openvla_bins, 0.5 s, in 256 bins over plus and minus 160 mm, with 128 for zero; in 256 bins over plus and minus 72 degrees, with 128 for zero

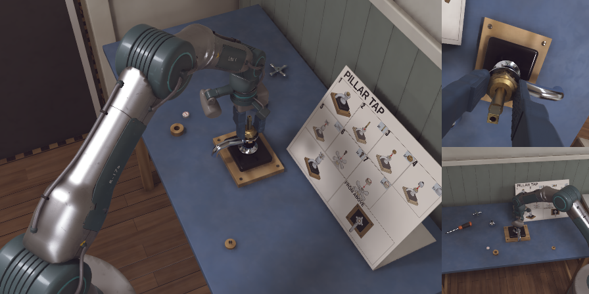R 59 -40 1422, 1 64 77, -92 31 -24, 36. Base. Camera 2000, -1 -64 -77

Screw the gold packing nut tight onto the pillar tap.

130 118 137 129 193 206 75 128 128 128
